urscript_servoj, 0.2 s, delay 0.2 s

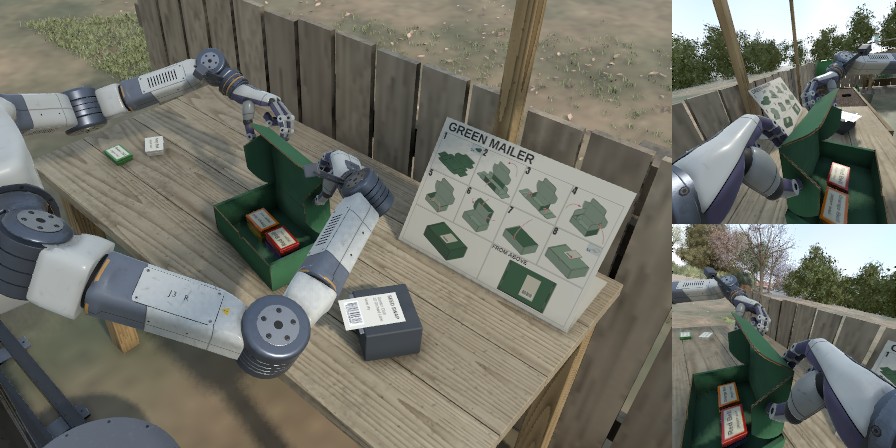R joints 59 44 -55 81 117 -51 -25, 621 -121 208, -12 61 -78, 68 63 38, 59, tips 14 9 125, 23 83 125, 7 83 125, -10 40 66, -22 39 60. L joints 56 33 -44 74 108 -61 -23, 633 90 209, -18 -60 -78, -65 67 -37, 59, tips 15 -9 125, 23 -82 125, 6 -83 125, -10 -40 66, -21 -39 60. Torso joints 698. Base. Camera 28 -958 956, 46 61 -64, 80 -61 -1
servoj([1.0277, 0.7627, -0.9531, 1.4114, 2.0483, -0.8971, -0.4365]) # right
rq_move(99) # right
set_thumb([0.014, 0.009, 0.125]) # right
set_index([0.023, 0.083, 0.125]) # right
set_middle([0.007, 0.083, 0.125]) # right
set_ring([-0.010, 0.040, 0.066]) # right
set_little([-0.022, 0.039, 0.060]) # right
servoj([0.9822, 0.5831, -0.7708, 1.2975, 1.8774, -1.0688, -0.4060]) # left
rq_move(99) # left
set_thumb([0.015, -0.009, 0.125]) # left
set_index([0.023, -0.082, 0.125]) # left
set_middle([0.006, -0.083, 0.125]) # left
set_ring([-0.010, -0.040, 0.066]) # left
set_little([-0.021, -0.039, 0.060]) # left
set_torso([0.698])
set_base([0.000, 0.000, 0.0000])

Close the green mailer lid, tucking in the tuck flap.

servoj([0.9441, 0.8187, -0.9362, 1.5519, 2.0227, -0.7764, -0.4949]) # right
rq_move(171) # right
set_thumb([0.015, 0.022, 0.123]) # right
set_index([0.023, 0.077, 0.125]) # right
set_middle([0.007, 0.077, 0.124]) # right
set_ring([-0.010, 0.040, 0.063]) # right
set_little([-0.021, 0.039, 0.057]) # right
servoj([0.8971, 0.6393, -0.7738, 1.4607, 1.8551, -0.9406, -0.4446]) # left
rq_move(110) # left
set_thumb([0.015, -0.013, 0.124]) # left
set_index([0.023, -0.083, 0.125]) # left
set_ring([-0.010, -0.041, 0.065]) # left
set_torso([0.697])
set_base([0.000, 0.000, 0.0001])
